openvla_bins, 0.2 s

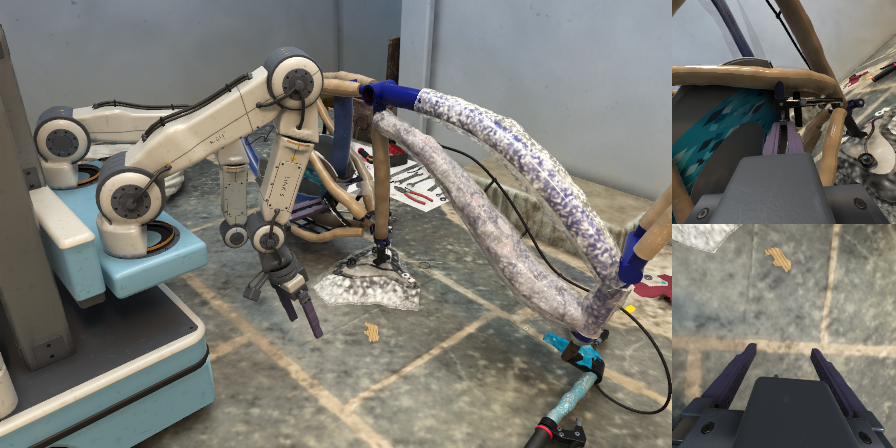R -67 212 1185, 27 81 52, 63 26 -73, 80. L -44 -53 1512, 92 -31 25, 39 84 -38, 9. Camera 889, -1 -88 -47

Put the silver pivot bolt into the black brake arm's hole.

128 128 128 128 128 128 255 128 127 128 128 128 128 1
